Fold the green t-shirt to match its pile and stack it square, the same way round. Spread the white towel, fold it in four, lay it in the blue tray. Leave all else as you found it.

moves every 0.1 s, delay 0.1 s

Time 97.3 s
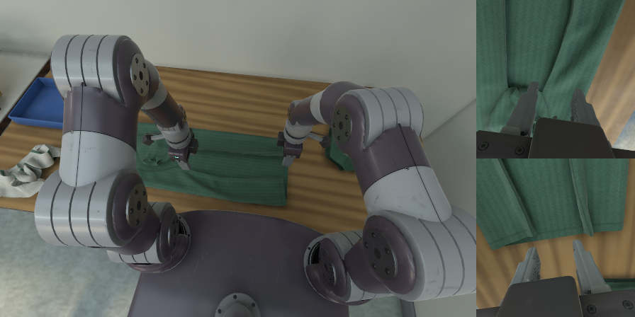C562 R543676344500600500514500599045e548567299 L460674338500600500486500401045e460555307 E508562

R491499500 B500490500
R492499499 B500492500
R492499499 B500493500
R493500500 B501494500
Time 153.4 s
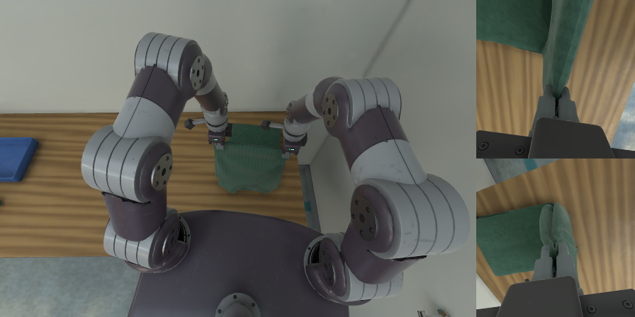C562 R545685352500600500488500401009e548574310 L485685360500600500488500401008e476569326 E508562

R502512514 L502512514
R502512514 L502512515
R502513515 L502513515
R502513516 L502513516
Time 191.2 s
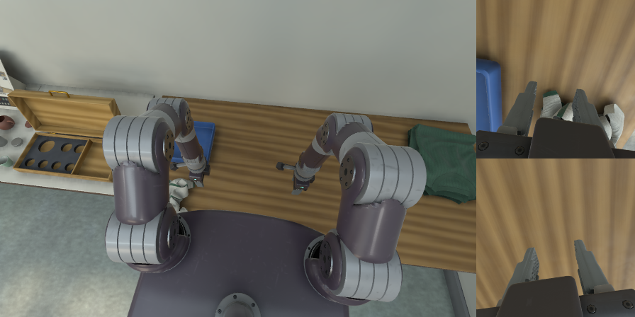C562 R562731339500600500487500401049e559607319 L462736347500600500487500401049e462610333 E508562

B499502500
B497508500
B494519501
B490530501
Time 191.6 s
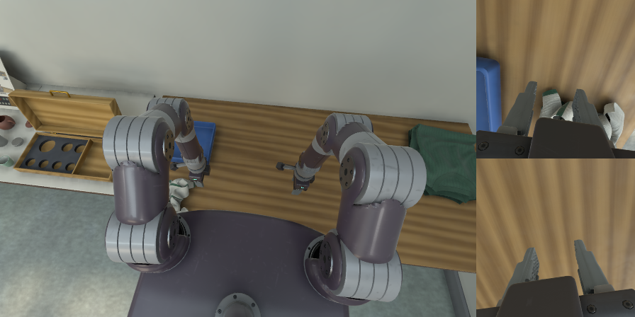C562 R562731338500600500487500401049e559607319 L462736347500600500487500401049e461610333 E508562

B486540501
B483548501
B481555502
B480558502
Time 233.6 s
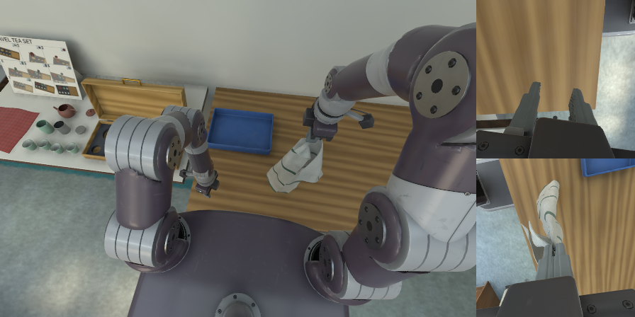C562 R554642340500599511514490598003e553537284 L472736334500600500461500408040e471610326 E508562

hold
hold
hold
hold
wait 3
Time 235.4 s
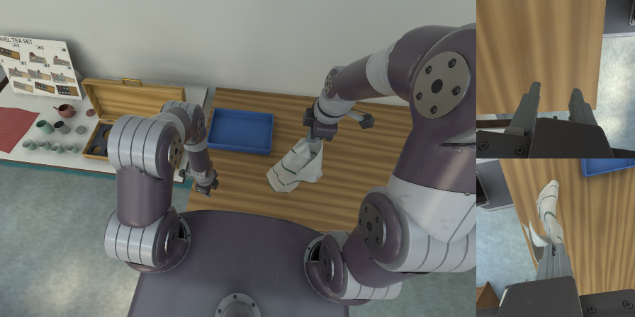C562 R554642340500599511514489598003e553537285 L472736335503600500462501407040e470609330 E508562

L510491497499496490500
L512487497499495489500
L514483497499496489500
L517481496499496489500
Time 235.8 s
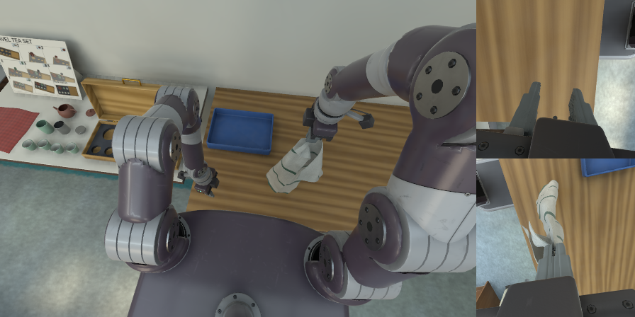C562 R554642340500599511514490598003e554537284 L476732334518598500469506405040e467606338 E508562

L519479496499496488500
L520477496498496488500
L520475496498495489500
L521475496499495489500
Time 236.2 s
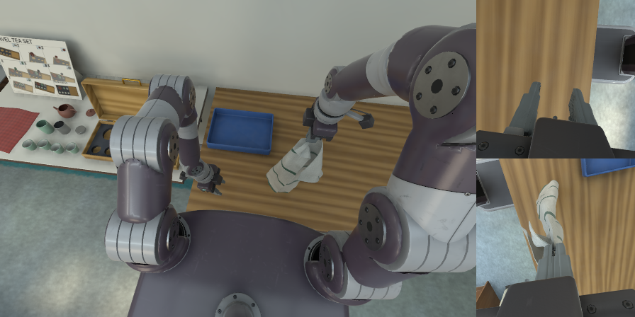C562 R554642340500599511514490598003e554537284 L485722333534594500476508403040e466600340 E508562

L523474496500496488500
L523474495499496488500
L522474496499496488500
L522476496499496489500
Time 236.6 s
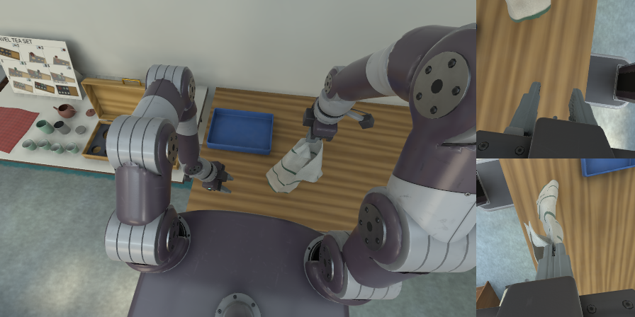C562 R554642340500599511514490598003e553537284 L494711331549587501485510402040e467593340 E508562

L521478496499496489500
L520479497499496488500
L521479496500496488500
L522479495500496489500
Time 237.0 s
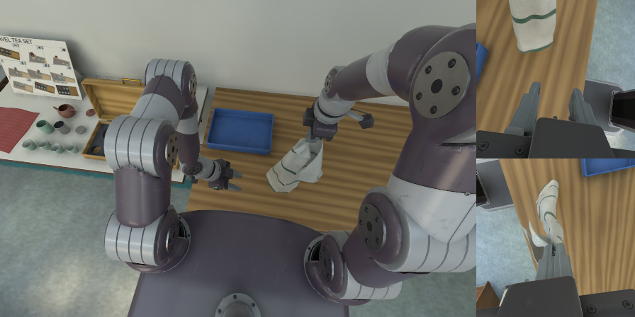C562 R554642340500599511514490598003e553537284 L503701330563578504493511401040e468589339 E508562

L523478495499496489500
L524478493499496489500
L526477493499495488500
L526477493499495488500
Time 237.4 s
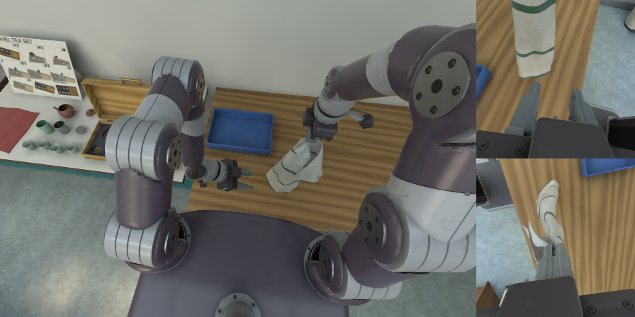C562 R554642340500599511514490598003e553537284 L514692328574567507501510401040e473586336 E508562

L526477492499496488500
L526477492500496488500
L524479492500496489500
L523480492499496489500
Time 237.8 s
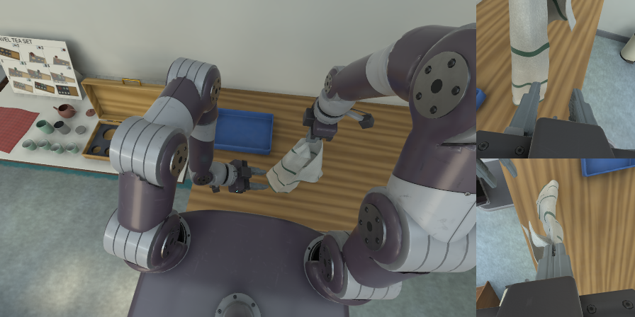C562 R554642340500599511514490598003e553537284 L525682325583554512509508401040e481585333 E508562

L521481493499496488500
L518483494499496488500
L515485495499496489500
L512487496500495489500
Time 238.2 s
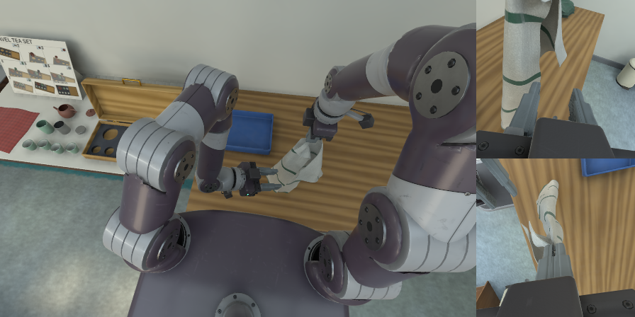C562 R554642340500599511514490598003e553537285 L534675322590540517517504401040e489586329 E508562

L508490497500495488500
L504494497499497490500
hold
L500499499500499498500
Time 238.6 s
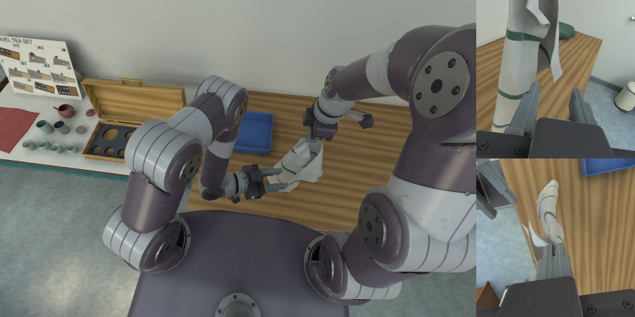C562 R554642340500599511514490598003e553537285 L538671322594526522523500403040e494591328 E508562

hold
hold
hold
L502500499
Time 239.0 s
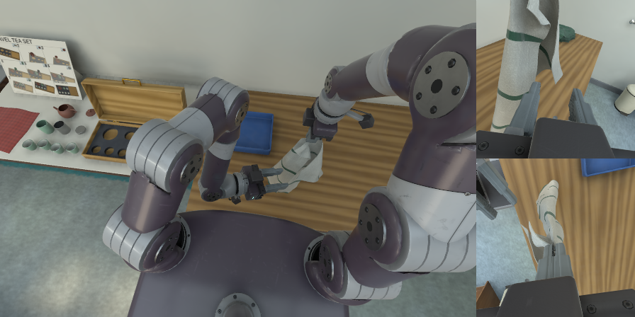C562 R554642340500599511514490598003e553537284 L538671322594526523523500403040e494592327 E508562

L504500500
L507501500
L511502500
L514502500
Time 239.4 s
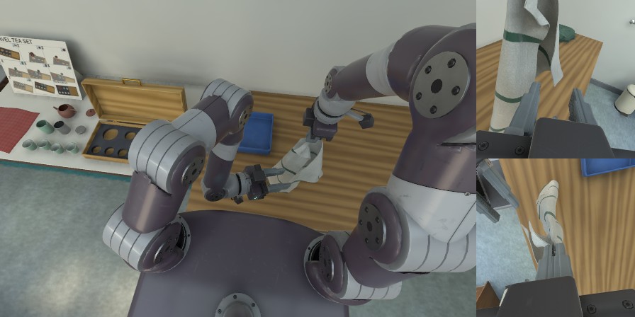C562 R554642340500599511514490598003e553537284 L540672322594526522523500403040e496592326 E508562

L516503501
L517503501
L517503501
L516503501
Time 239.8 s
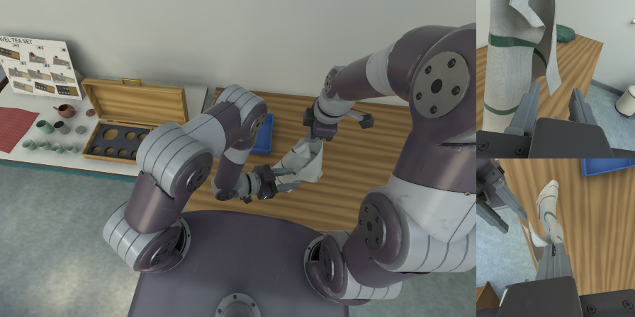C562 R554642340500599511514490598003e553537285 L549674323594526522523500403040e504593322 E508562

L516503501
L514503500
L511502500
L508501500
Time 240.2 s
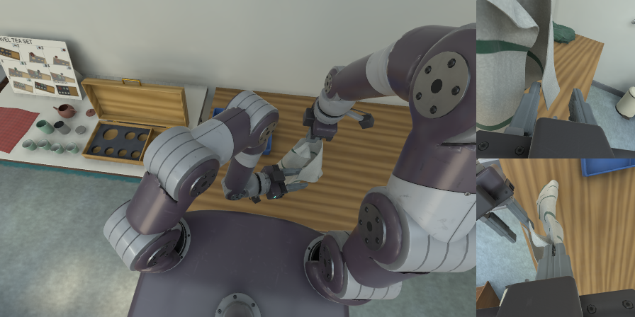C562 R554642340500599511514490598003e553537285 L555675324594526522523500403040e508593319 E508562

L505500500
hold
hold
L499500499500500500480
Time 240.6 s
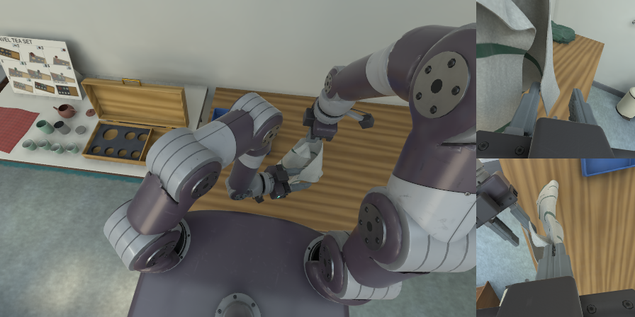C562 R554642340500599511514490598003e553537285 L557676324594526523523500403040e509593318 E508562

hold
L499499499
hold
hold
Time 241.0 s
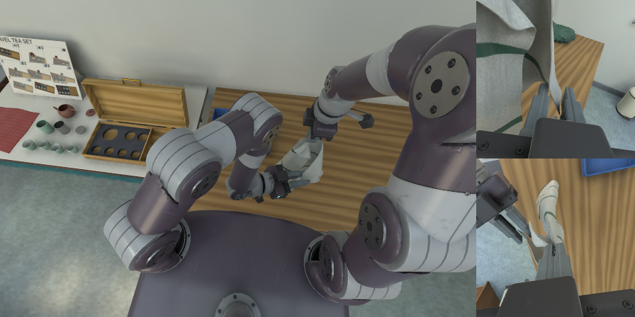C562 R554642340500599511514490598003e553537285 L557676324594526523523500403020e510593318 E508562

L499499499500500500480
hold
hold
hold
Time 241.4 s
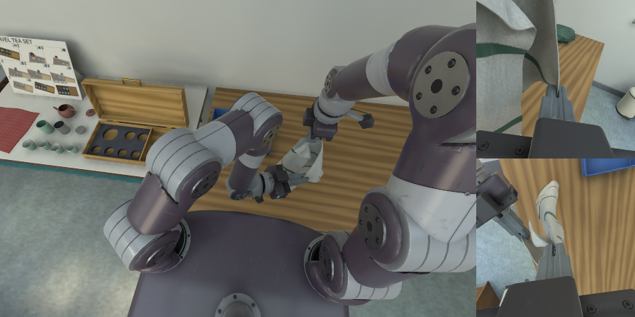C562 R554642340500599511514490598003e553537285 L557676324594526523523500403002e509593318 E508562

hold
hold
L497500499
hold
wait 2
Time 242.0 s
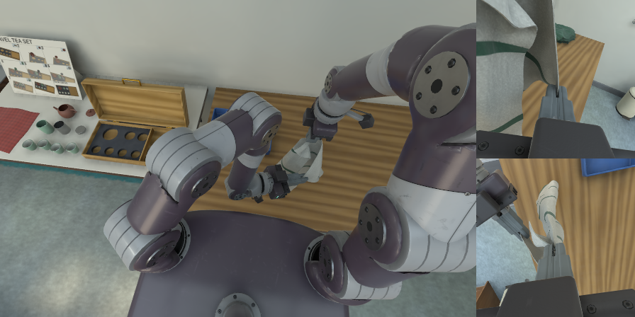C562 R554642340500599511514490598003e553537284 L556676324594526523523500403002e509594318 E508562

hold
R499499499500507501500e499500500 L497498500502499504500e503494500
R499499500500513501500 L494498501505497507500
R499499500500516501500 L490497503506496509500
R499499500500516501500 L486496506506495509500
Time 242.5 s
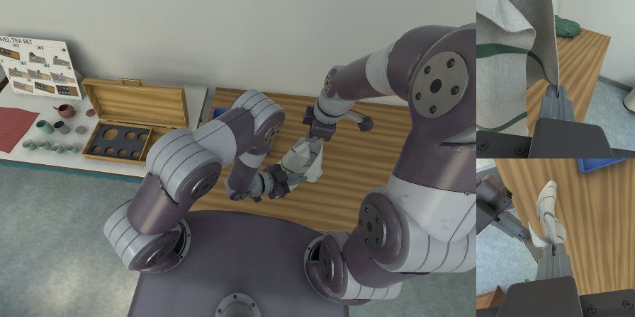C562 R554642341500599510526490596003e553537285 L554676325591531526526506404002e510591318 E508562

R500499501500516501500 L482495508507495510500
R500499502500516501500 L480495509507495511500
R500499502501516502500 L478494510507495511500
R500499501501516502500 L478494510507494511500
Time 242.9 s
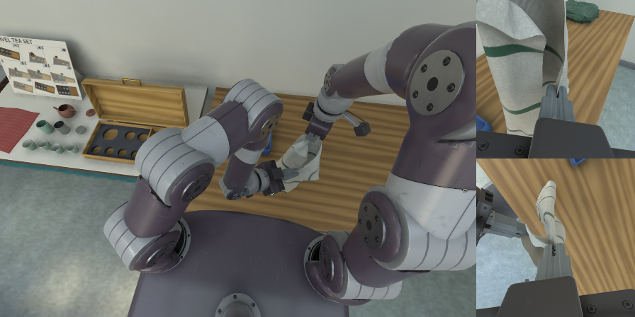C562 R554642342501599510549491587003e553537286 L547674329583542536530520407002e508583316 E508562

R500499501500517501500 L478494510506494511500
R500499501500518501500 L479493510506495511500
R501499501500519502500 L480493511505496511500
R501499502500519502500 L483493511504496512500
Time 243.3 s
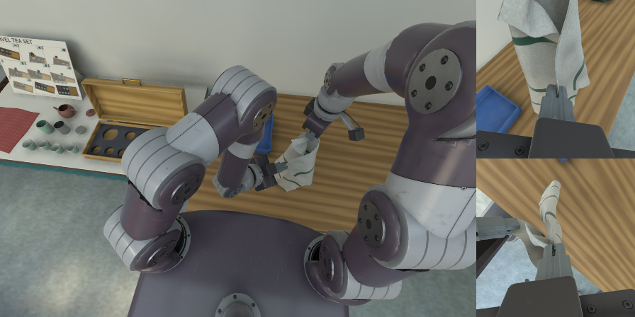C562 R555642343501599510570492571003e553538286 L538671333573551546532533411002e504575315 E508562

R500499503501518502500 L485493510503497512500
R500499503501518502500 L487492509502498512500
R501499502500518502500 L489491509501498512500
R501499502500519502500 L489490510500499512500
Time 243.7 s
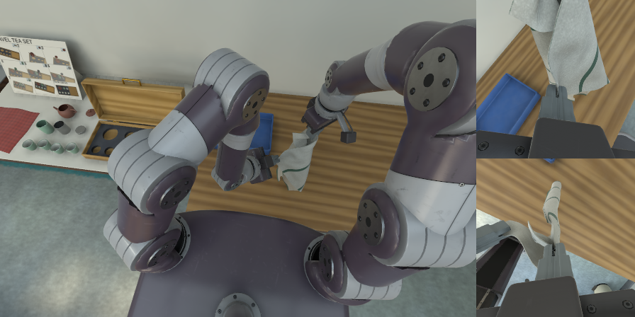C562 R555642344500599511587495548003e554538287 L531668338561562550529542414002e500566312 E508562

R501499503501519502500 L490490510499499512500
R500499503501519501500 L490490510499499512500
R500499502500518501500 L491490508499500512500
R501499502500518502500 L491490508498500511500
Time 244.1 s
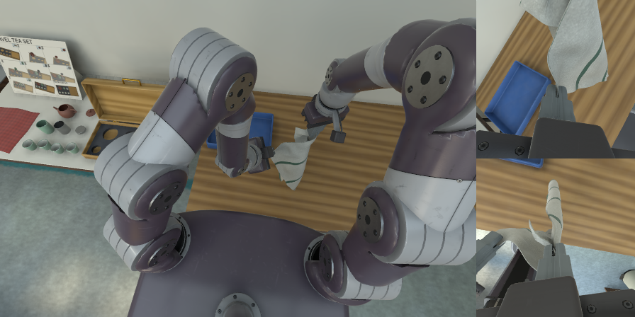C562 R556642346501599511598497518003e554539289 L527664343547573549521545413002e493553307 E508562

R501499503500519502500 L492490508497501509500
R501499503501519502500 L493490507497501508500
R500499502501518502500 L492490507497501508500
R500498501500519502500 L492490507496501507500
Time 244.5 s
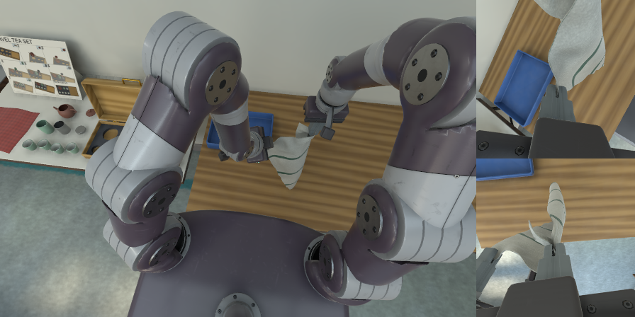C562 R557642348501599511599501490003e554539290 L523660347537581545514543411002e488547304 E508562

R500498501500519502500 L492490506496501507500
R501499501500518502500 L493490507496502507500
R501500501500518502500 L494490507496502507500
R500499502500518501500 L494490507496501506500
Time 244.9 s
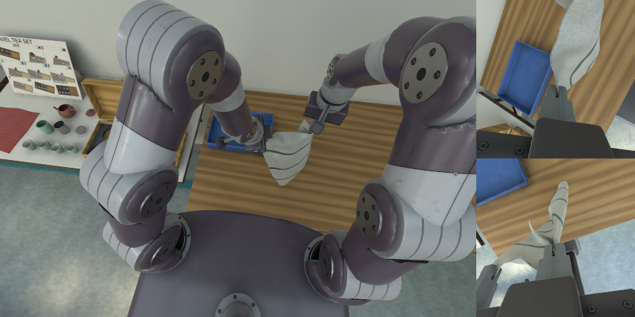C562 R557642349500599510593503462002e555540291 L520656350530587539507538408002e484544302 E508562

R500499502501518501500 L493490506496501506500
R500499501501517502500 L493490506496502506500
R500499500500517502500 L494491505495502506500
R500499501500518502500 L495491505495502506500
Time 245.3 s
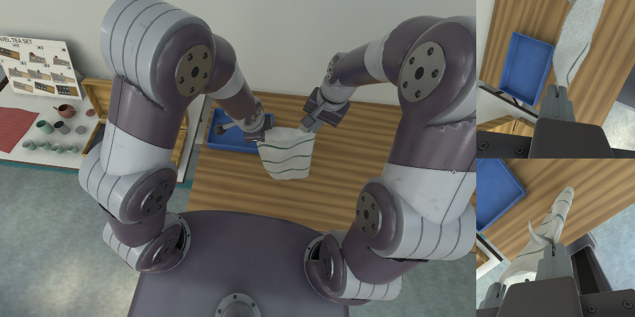C562 R558642350501599510581506442002e555540291 L518652353523591533502533406002e482542301 E508562

R501499501500518502500 L495492505495502506500
R501499501500518502500 L495492504495502505500
R500499501500517501500 L496492504495502505500
R500499501500517501500 L496492503494502505500
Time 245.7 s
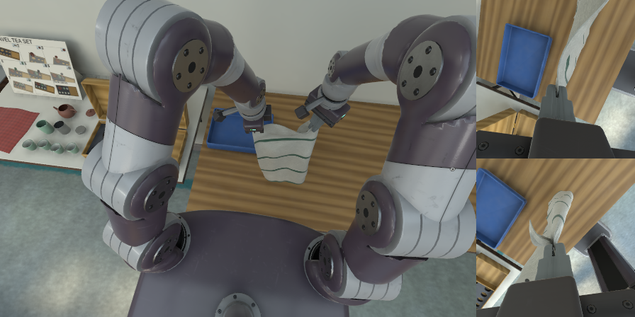C562 R558642351500600510562507422002e555540292 L516649355517595525497526403002e481542302 E508562

R500499500500518502500 L495493503495502504500
R500499500500518502500 L496493502497502503500
R500499500500518501500 L497493502497502503500
R500499500500517501500 L497492502497502503500
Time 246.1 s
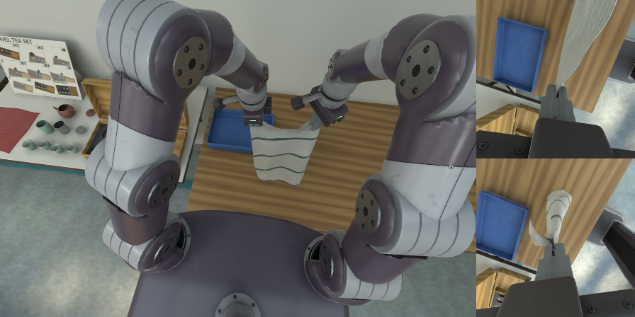C562 R558642351501600509539508408002e555541293 L514646357511598518493519402002e481542303 E508562

R500499501500517502500 L496493502497502503500
R500499501500518502500 L497494502497502503500
R500499500500518501500 L498494502497502502500
R500499499500518501500 L498495501497502502500
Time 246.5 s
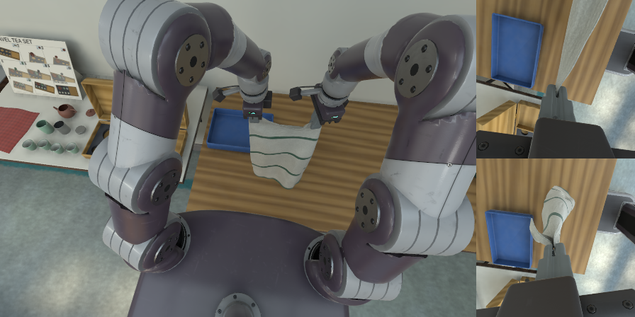C562 R559642352501600509509509401002e555541293 L513643358507599512489513402002e481543304 E508562

R499499499501518501500 L498497500496501503500
R499499499501516501500 L498498500497501502500
R500499499500510501500 L499498499498501501500
hold
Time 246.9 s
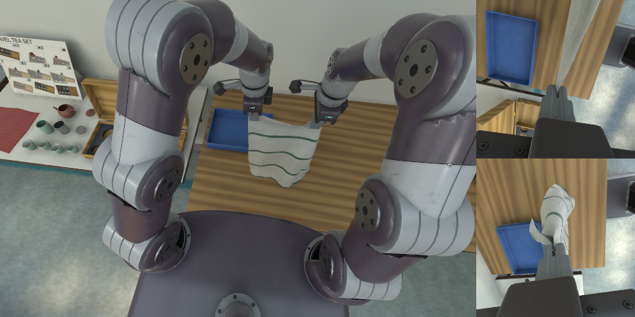C562 R558642352501600509488509401002e555541293 L513642359505600508487509401002e482543306 E508562

hold
hold
hold
hold
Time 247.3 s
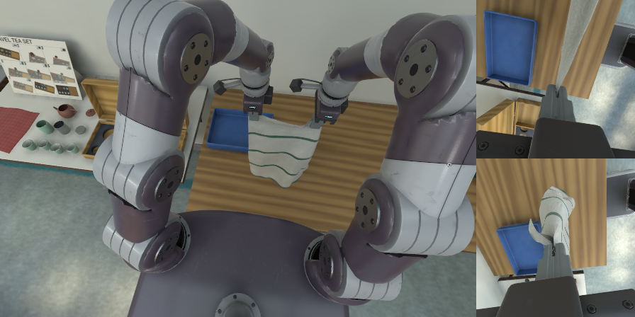C562 R559642352501600509486509401002e555541293 L513642359505600507487508401002e482544306 E508562

hold
hold
hold
hold
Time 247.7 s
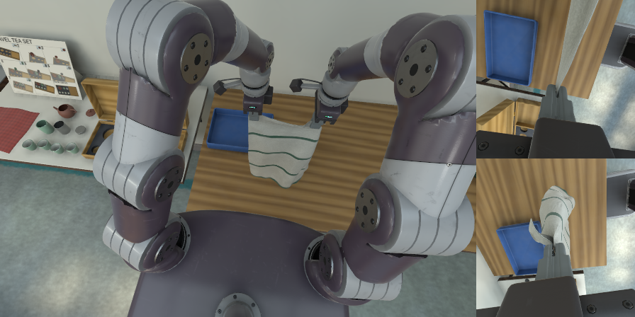C562 R559642352501600509486509401002e555541294 L513642359505600507487508401002e482544306 E508562

L499499499
hold
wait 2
B501496500
B503488500
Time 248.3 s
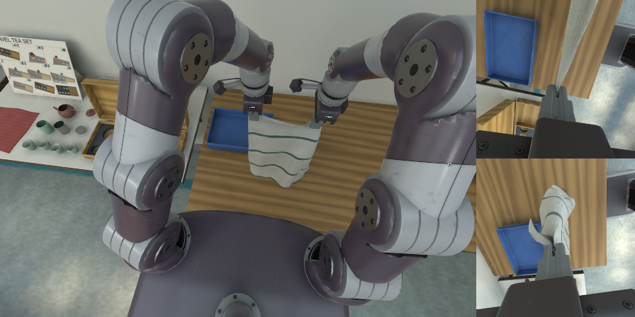C562 R559642352501600509486509401002e555541294 L513642359505600507487508401002e482544306 E508562

B505479501
B507470501
B509461501
B511454501
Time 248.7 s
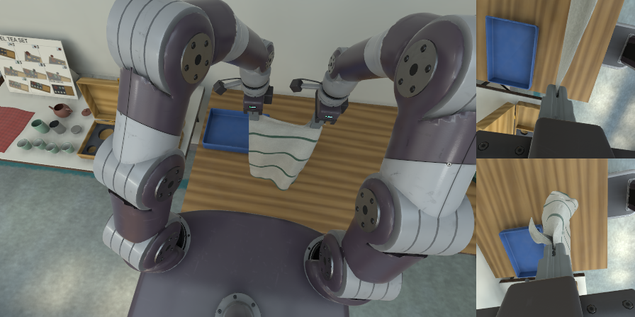C562 R560642353501600509486509401002e560541294 L514642359505600507487508401002e487544307 E508562

R503500498 B513448501
B514443501
B515440501
B516436501
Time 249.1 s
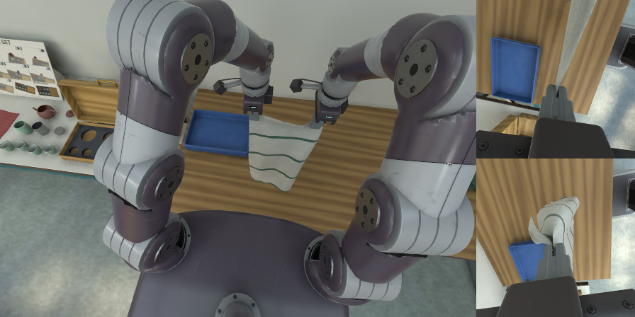C562 R559642352501600509486509401002e555541294 L513642359505600507487508401002e482544306 E508562

B516434501
B516434502
B516435502
B515437501
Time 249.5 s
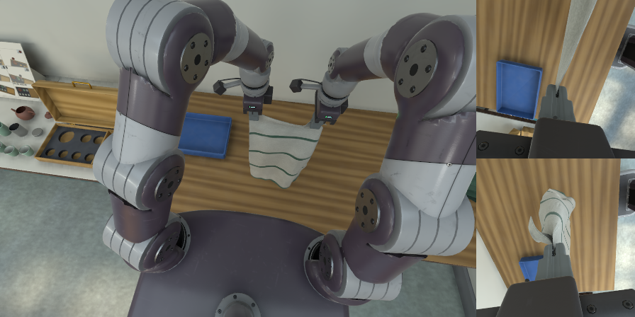C562 R559642352501600509486509401002e555541293 L513642359505600507487508401002e482544306 E508562

B514441501
B513446501
B511453501
B510459501
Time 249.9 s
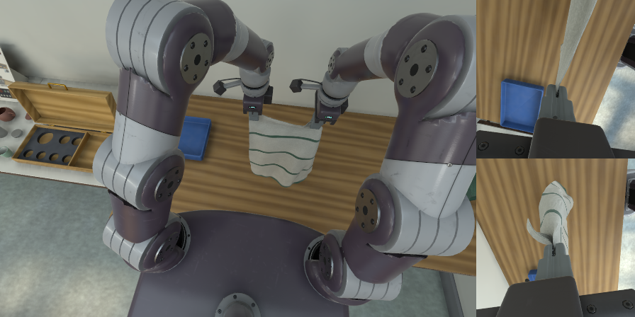C562 R558642352500600509486509401002e553541293 L512642359504600508487508401002e480544306 E508562

B508468501
B506477500
B504485500
hold
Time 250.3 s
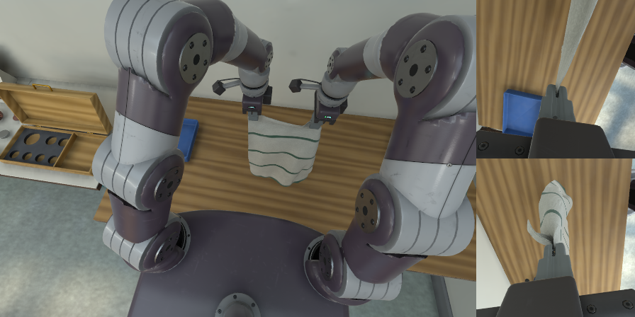C562 R558642352500600509486509401002e553541293 L512642358504600507487508401002e480543306 E508562

hold
hold
hold
hold
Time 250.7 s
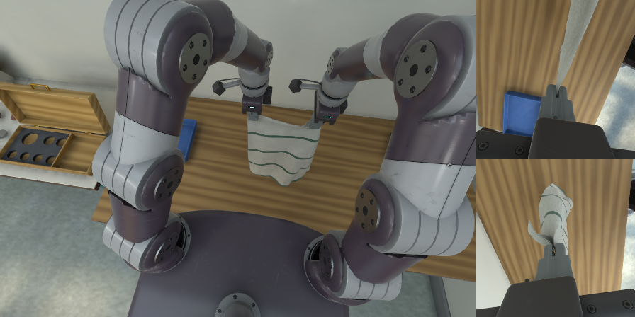C562 R559642352501600509486509401002e556541293 L513642359505600508487508401002e482543306 E508562

hold
hold
hold
hold
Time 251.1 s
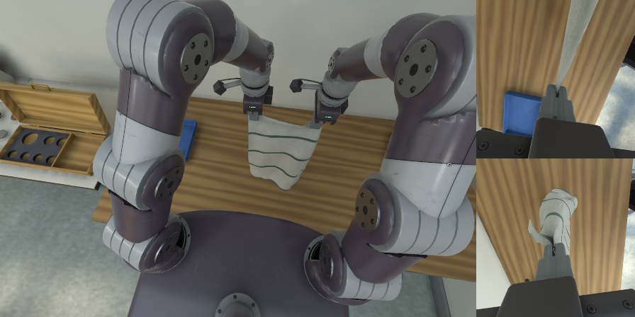C562 R559642352501600509486509401002e555541293 L513642359505600507487508401002e481544306 E508562

hold
hold
hold
hold
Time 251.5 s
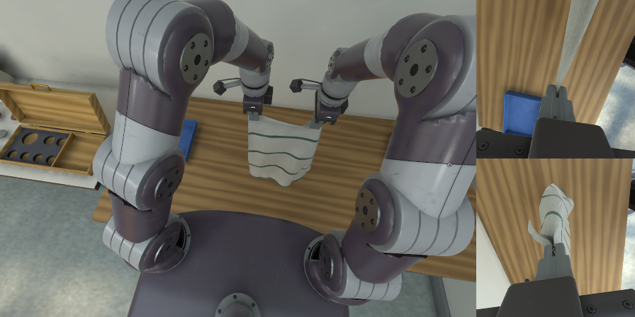C562 R559642352501600509486509401002e555541294 L513642359505600508487508401002e482544306 E508562

hold
hold
hold
hold
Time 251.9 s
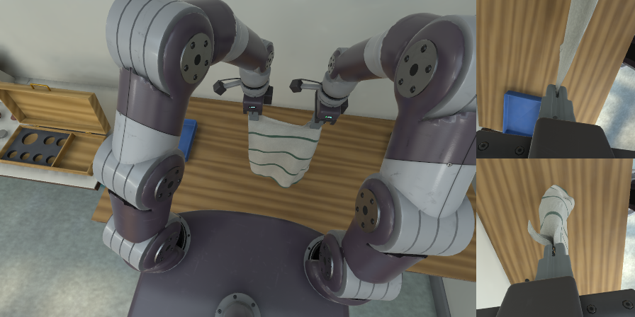C562 R559642352501600509486509401002e555541293 L513642359505600507487508401002e482544306 E508562

hold
hold
hold
hold
